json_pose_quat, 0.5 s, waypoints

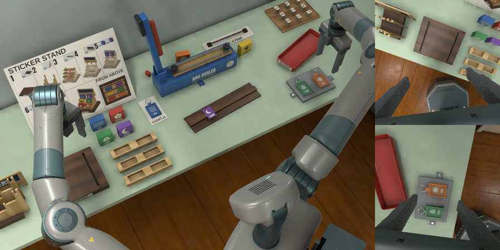R 229 -879 138, 0 -1 -100, -88 48 0, 90. L 707 33 316, 0 0 -100, 0 -100 0, 128. Base. Camera -68 513 1692, 31 -46 -83, -83 -55 -1
{"right": {"position": [0.229, -0.879, 0.138], "rotation": [0.002, 0.510, -0.860, 0.003], "gripper": 0.090}, "left": {"position": [0.707, 0.033, 0.316], "rotation": [0.001, -1.000, -0.001, 0.001], "gripper": 0.128}, "base": [0.000, 0.000, 0.000]}

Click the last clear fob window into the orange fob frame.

{"done": true}
